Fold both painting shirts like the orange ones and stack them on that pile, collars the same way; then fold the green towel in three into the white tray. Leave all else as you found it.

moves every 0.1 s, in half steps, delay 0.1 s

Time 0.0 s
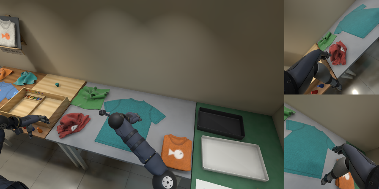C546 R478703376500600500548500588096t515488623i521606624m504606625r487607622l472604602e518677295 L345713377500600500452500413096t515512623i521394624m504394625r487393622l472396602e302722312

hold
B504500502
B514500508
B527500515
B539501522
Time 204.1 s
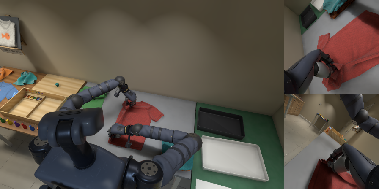C546 R447748385459591511413458525000t517543622i520558626m504555625r487551622l472552609e561699347 L471742447475597507407474526000t517456622i521441625m504444624r488447622l472445609e398688408

R510512497502500508500 L519528492502510508500
R510514497501500506500 L515528494503508505500
R508514498501500506500e504506491 L512528496503506505500
R506512499e504522482 L509526495502506504500
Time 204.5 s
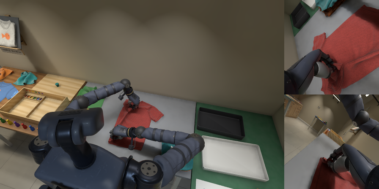C546 R449751384454588512415452524000t517543622i520558626m504555625r487551622l472552609e563697346 L476748446470595511411468532000t517456622i521441625m504444624r488447622l472445609e405689407

R504510500502500504500e502522483 L505518497501506502500
Re501510493
Re499502498
Re500500500
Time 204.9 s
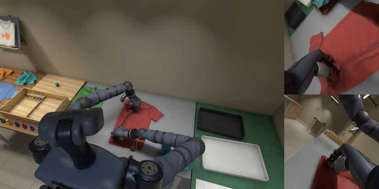C546 R450753384452587513417450524000t517543622i520558626m504555625r487551622l472552609e563701343 L477752446468594513413466535000t517456622i521441625m504444624r488447622l472445609e408691406

Re500500500
Re500500500
hold
hold
Rt500511495i500489496m500496498r500501500l500501500 Lt500490496i499510497m500501499r500499500l500499500
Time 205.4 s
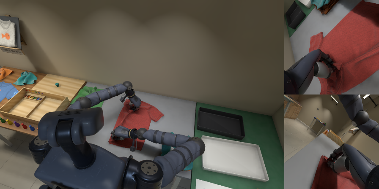C546 R450753384452587513417450524000t517543622i520558626m504555625r487551622l472552609e563701343 L477752446468594513413466535000t517456622i521441625m504444624r488447622l472445609e408691406

Rt499501499i500498498m500503499r500508501l499508501 Lt499501500i499502499m500495501r500493500l499493501
Rt499487501i500508499m500512500r500517501l499514501 Lt498515502i500493500m500489501r500488500l500486501
Rt498481503i500512500m500515501r500514500l500516500 Lt498520502i500489500m500487501r500485500l500488500
Rt499482502i501512501m500512501r500508499 Lt499518502i500489500r500490500l501492500
Rt500491501m500505500r500506499l501507499 Lt500509501r500494500l500494499
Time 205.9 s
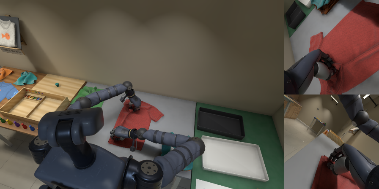C546 R450753384452587513417450524017t515533623i521564625m504565625r487565623l471565610e563701343 L477752446468594513413466535017t515467623i521435625m504435625r487436622l472433610e408691406

Rt500497500i500502500m500501500 Li500499500
hold
hold
hold
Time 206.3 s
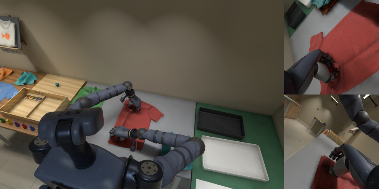C546 R450753384452587513417450524032t515523624i521570625m504570625r487571622l472572609e563701343 L477752446468594513413466535031t515476624i521430625m504430625r487430622l472427609e408691406

R502500499498500492500e498478517 L504502500498498496500
R505500497496500484500e496456531 L511502499497496490500
R509500495494500480500 L514502497494496485500
R513502495492500477500 L519504497493498483500
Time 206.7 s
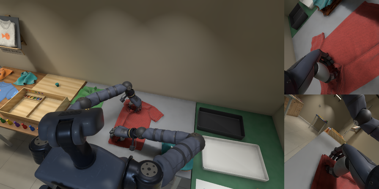C546 R451753384459590512413457524032t515523624i521570625m504570625r487571622l472572609e563696346 L479752445473596511411471534031t515477624i521431625m504430625r487430622l472427609e408691406

R520502494490500473500 L524504494493496483500
R523498492492500472500 L529502491492494481500
R528498492493504474500 L532502492492492481500
R534500491491506475500 L536500490495490482500
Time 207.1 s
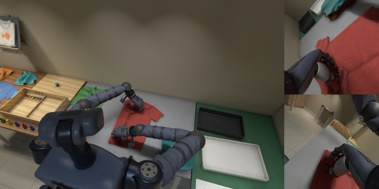C546 R456753382477597506407476527032t515523624i521570625m504570625r487571622l472572609e563693348 L485753444486599505406485532031t515477624i521431625m504430625r487430622l472427609e408695405

R533498489491506478500 L535496488496488484500
R529492491494508480500 L530492489497486486500
R522474495494512485500 L521476489497482490500
R517458498495516487500 L513460486499480494500
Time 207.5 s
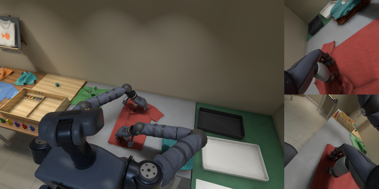C546 R464752380493600502406493534032t515523624i521570625m504570625r487571622l472572609e564689348 L492752441497600501403497522031t515477624i521431625m504430625r487430622l472427609e407698404

R512452501497514490500 L508450485500482496500e472482510
R509456500496512493500 L504454486501486497500e476478510
R504474500 L503472494499492498500
R500492500
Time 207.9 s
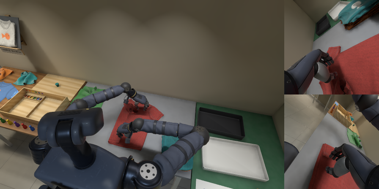C546 R467743380500600500410500543032t515523624i521570625m504570625r487571622l472572609e565684348 L494742439499600501401499510031t515477624i521431625m504430625r487430622l472427609e402695406

hold
hold
hold
R517494498500502500500l500501500 L488500499500494500500
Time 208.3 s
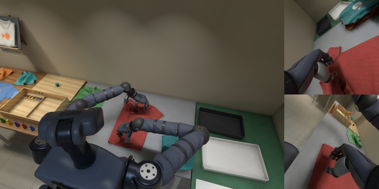C546 R467742380500600499410500543032t515523624i521570625m504570625r487571622l472572609e565683349 L494742439500600500400500510031t515477624i521431625m504430625r487430622l472427609e402694406

R536490495500504500500t500499500i500501500m500501500r500501500 L477500503500488500500
R546488494500504500500 L471500504500486500500
R551486493500504500500i500501500m500502500r500502500l500501500 L470500502500486500500
R555486493500506500500t500499500r500501500 L466500504500484500500
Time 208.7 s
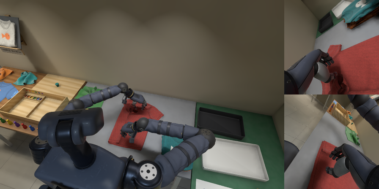C546 R475740380500600500411500546033t515523624i521571625m504571625r487572622l472573609e570681343 L489742439500600500400500501031t515477624i521431625m504430625r487430622l472427609e396695406

R558484494500506500500t500498500i500501500m500502500r500501500l501502500 L463500504500480500500
R561484495500506500500m500501500r500501500e532476440 L461500503500478500500
R563484496499508498500t500498500i500502500m500502500r500502500l500502500 L461502503500478500500
R564484498499508498500m500501500 L460502505500478500500
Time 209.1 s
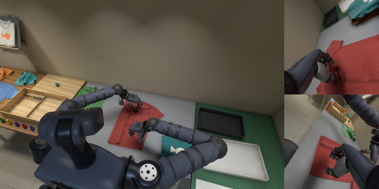C546 R488737379500600500413500550036t515521624i521572625m504573625r487573622l473575609e577677330 L481742440500600500401500486031t515477624i521431625m504430625r487430622l472427609e386695406

R564486500500508500500t500498500i500502500m500502500r500502500l500502500 L457502505500476500500
R558488503500508500500 L454508504500474500500
R555490505499508498500t500498500i500502500m500502500r500502500l500502500 L454516502500474500500
R549494511499508498500 L456526503500474500500
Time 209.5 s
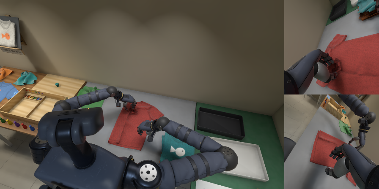C546 R501734379500600500417500555040t515519624i521574626m504575625r487575622l473577609e582674317 L472743441500600500405500467031t515477624i521431625m504430625r487430622l472427609e376696404

R543496513500508500500 L465534503500474500500e468506490
R540498515500506500500 L483540502500482500500e485510492
R536500517500506500500 L497538504500490500500
R535500520 L511528508
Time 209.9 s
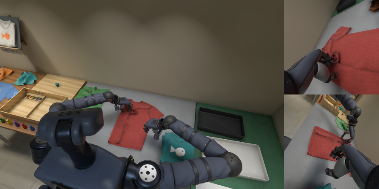C546 R511733382500600500420500560042t515518624i521576626m504576625r487576622l472578609e583673311 L466751441500600500412500453031t515477624i521431625m504430625r487430622l472427609e370698401

R535500522500504500500 L520514512501498502500
R533500523500506500500 L532502517
R531502524 L538500521500500500500
R529502525499504498500 L542500523
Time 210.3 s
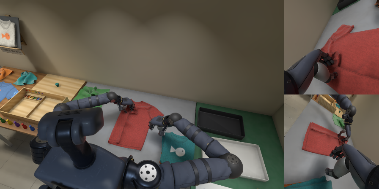C546 R518733387500600500422500563042t515518624i521576626m504576626r487576622l472578609e584673309 L471754444499600500413500451031t515477624i521431625m504430625r487430622l472427609e375700402

R526502527500506500500 L541500526
R524500528e498496513 L541500526
R523500526500504500500e497494515 L541500526
R521500527 L537500523
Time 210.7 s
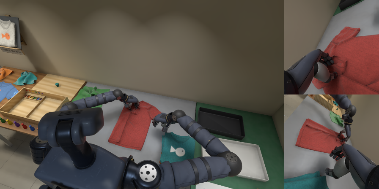C546 R524733393500600500424500565042t515518624i521576626m504576626r487576622l472578609e583673311 L480754450500600500413500451031t515477624i521431625m504430625r487430622l472427609e386700404

R517502527500504500500 L531500515
R515502528500504500500 L520494508
R514502527500504500500 L513486502502502499500
R510502524502504499500 L508472498500504500500
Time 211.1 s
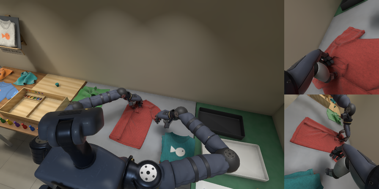C546 R528734399499600499426500567042t515518624i521576626m504576626r487576622l472578609e583673315 L486753453500600500413500451031t515477624i521431625m504430625r487430622l472427609e394699405

R509502522 L505462497500506500500
R509502520500502500500 L504458498500506500500
R505502518500502500500 L502462499500504500500
R504500512 L500476500
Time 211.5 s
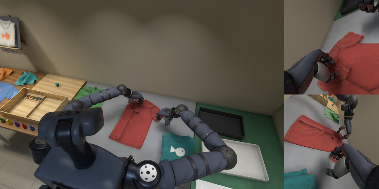C546 R530734404500600499427500569042t515518624i521576626m504576625r487576622l472578609e582674318 L487745453500600500411500455031t515477624i521431625m504430625r487430622l472427609e395696406

hold
hold
hold
R503500510500502500500 L495496491500504500500i500499500m500499500r500499500
R506500520 L490492481500506500500t500501500
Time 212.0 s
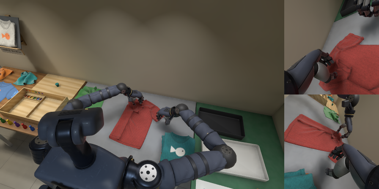C546 R530734405500600500427500569042t515518624i521576626m504576625r487576622l472578609e581674319 L487743453500600500410500455031t515477624i521431625m504430625r487430622l472427609e394695406

R507500526 L487490475500508500500
R506502528500502500500 L485488472500508500500i500499500m500499500r500499500l500499500e474492502
R507502530 L485488467500510500500
R510502531500502500500 L486488465500510500500t500501500i500499500m500499500r500499500l500498500
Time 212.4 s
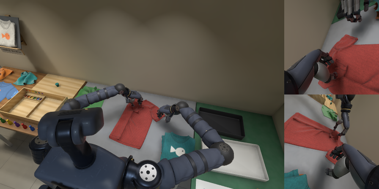C546 R532735411500600500428500570042t515518624i521576626m504576625r487576622l472578609e580675323 L485741448500600501408500461033t515477624i521430625m504429625r487429622l472427609e389694406

R511502533500504500500e490498528 L486488460498512501500
R510502536e490496528 L484488457498512501500t500502500i500499500m500499500r500499500
R510504536502502499500 L482492453500512500500t500501500i500499500m500499500r500499500
R510506531501504497500 L484492448500514500500t500501500i500498500m500498500r500498500l500499500
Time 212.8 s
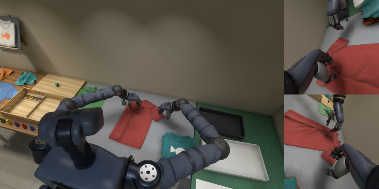C546 R534735418499600499430500571042t515518624i521576626m504576625r487576622l472578609e578675329 L481738439500600501405500469035t515478624i521428625m504428625r487428622l472425609e383694406

R509504529 L484494443498516501500t500501500m500499500r500499500
R508506528500504500500 L483498439498518501500m500499500r500499500l500499500e472496494
R505506522 L487500432498520501500t500501500
R504508516500502500500 L492502425500522500500t500501500i500499500m500499500r500499500l500499500
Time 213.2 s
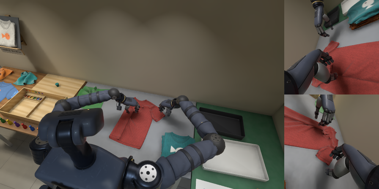C546 R536737425500600499432501573042t515518624i521576626m504576625r487576622l472578609e575676334 L478737426500600501402500480037t515479624i521427625m504427625r487426622l472425609e377694405

R504510512500504500500 L499504417500522500500t500501500
R503510510 L503504412498522501500t500502500i500499500m500499500r500499500l500498500
R498510510 L509504409498524501500r500499500
R496512509502502499500 L512506412498524501500i500499500m500499500r500499500
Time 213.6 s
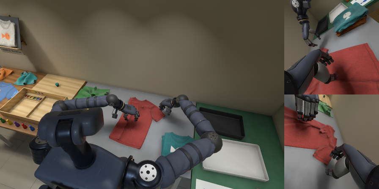C546 R536739428500600499433501575042t515518624i521576626m504576626r487576622l472578609e574677337 L477738408500600501400500497039t515480624i521426625m504426625r487425622l472423609e374696404

R496514509 L514506420498522501500
R495516507500502500500 L516506428500522500500e522506502
R495516507 L516508440500520500500e524504503
R492516506500502500500 L516510449497518499500
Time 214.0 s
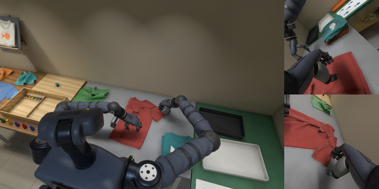C546 R535742430500600500434500575042t515518624i521576626m504576625r487576622l472578609e573678339 L481739391499600501401499514041t515481624i521425625m504425625r487425622l472422609e379698404

R492516506 L514514459497516499500
R492516506500502500500 L515520465500514500500
R491516505 L515522469500510500500
R492516502500502500500 L515524472500510500500
